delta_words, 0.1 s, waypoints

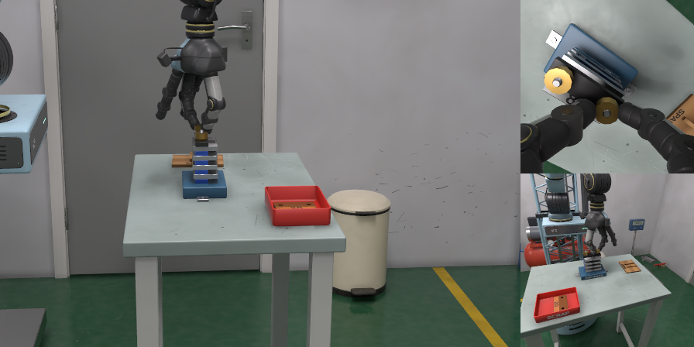R -121 390 1785, 0 100 0, -62 0 79, 20, tips 0 -23 176, 30 108 170, 0 20 178, -30 104 171. Camera 533, 0 27 96, 100 -1 0

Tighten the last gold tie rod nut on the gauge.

R up 1 cw 41 close 15t500511496i500499500m500485494r500491504
